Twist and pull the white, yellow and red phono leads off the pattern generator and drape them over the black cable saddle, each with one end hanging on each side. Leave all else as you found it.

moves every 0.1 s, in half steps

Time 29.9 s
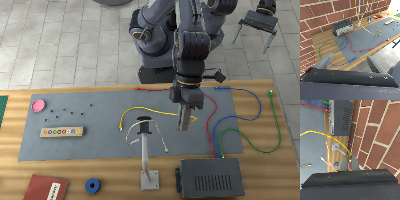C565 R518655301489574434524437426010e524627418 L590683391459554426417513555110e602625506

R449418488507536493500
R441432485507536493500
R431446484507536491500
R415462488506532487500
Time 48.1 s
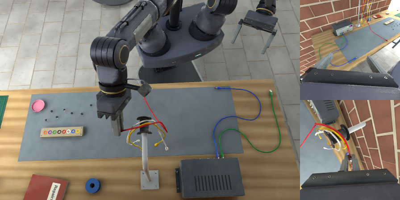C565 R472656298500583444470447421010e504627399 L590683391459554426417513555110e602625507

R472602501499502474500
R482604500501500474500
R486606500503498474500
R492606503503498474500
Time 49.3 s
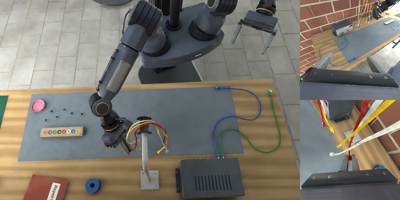C565 R473718297534578448455465418010e492634385 L590683390459554426417513555110e602625507

R504514502
hold
R500500502
hold
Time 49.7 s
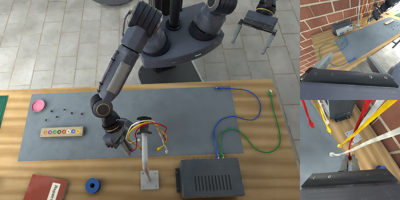C565 R474719297534578448455465418010e492635384 L590683391459554426417513555110e602625507

hold
hold
hold
hold
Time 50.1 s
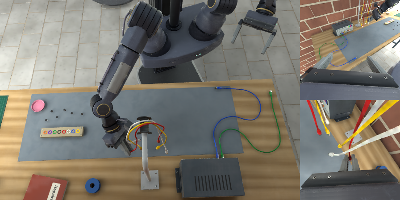C565 R474719297534578448455465418010e492635384 L590683390459554426417513555110e602625507

hold
hold
hold
hold
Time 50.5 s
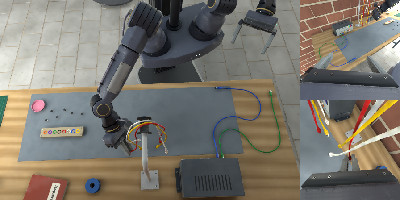C565 R474719297534578448455465418010e492635384 L590683390459554426417513555110e602625507

hold
hold
R500498502500500500540
hold
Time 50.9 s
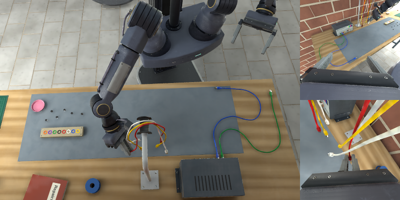C565 R474719297534578448455465418010e492635384 L590683390459554426417513555110e602625507

hold
hold
hold
hold
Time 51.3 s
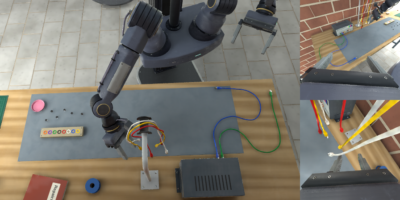C565 R474719297534578448455465418050e492635384 L590683390459554426417513555110e602625507

R493496505
R477488511
R457478523
R445468542
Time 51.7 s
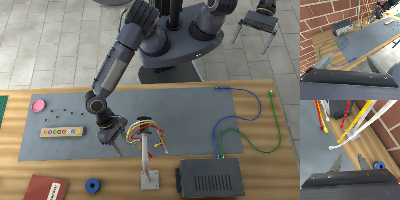C565 R468716301534578448455465418050e490634386 L590683390459554426417513555110e602625507

R445460558500500498540
R450454571500500500540e474464551
R461454576500500500540e479462560
R465452581500500500540e476460572
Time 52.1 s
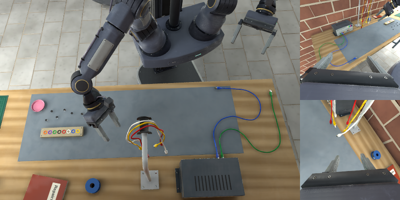C565 R458707316534578448454465418073e484626397 L590683390459554426417512555110e602625506

R467454581500500500540e471464577
R469456579500500500529e471468579
R474462570
R482472552
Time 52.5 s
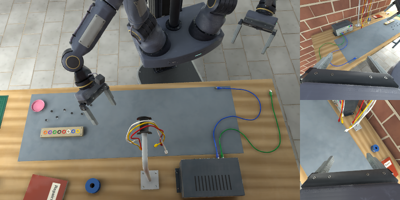C565 R451698331534578447454465418110e478619413 L590683391459554426417513555110e602625506

R490482535
R496490516
R500496504
hold
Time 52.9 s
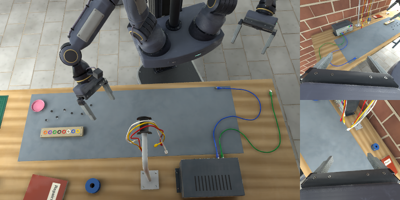C565 R450697334534578448454465418110e477618418 L590683391459554426417513555110e602625506

hold
hold
hold
hold
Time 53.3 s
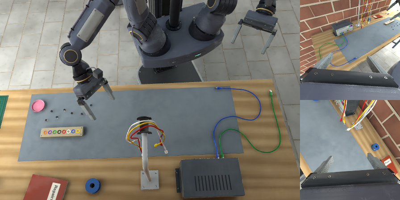C565 R450697334534578448454465418110e477618418 L590683391459554426417513555110e602625506

hold
hold
hold
hold
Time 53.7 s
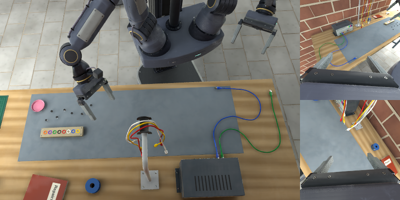C565 R450697334534578448454465418110e477618418 L590683391459554426417513555110e602625506

hold
hold
hold
hold
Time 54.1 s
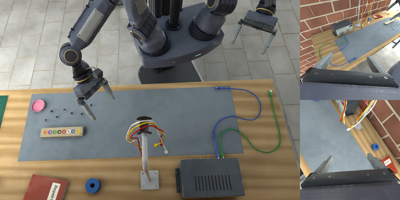C565 R450697334534578448454465418110e477618418 L590683391459554426417513555110e602625506

hold
hold
hold
hold
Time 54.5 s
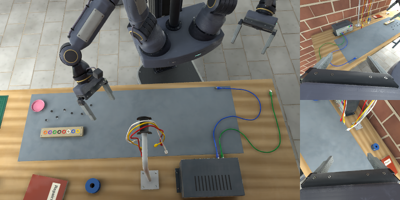C565 R450697334534578448454465418110e477618418 L590683391459554426417513555110e602625506

done
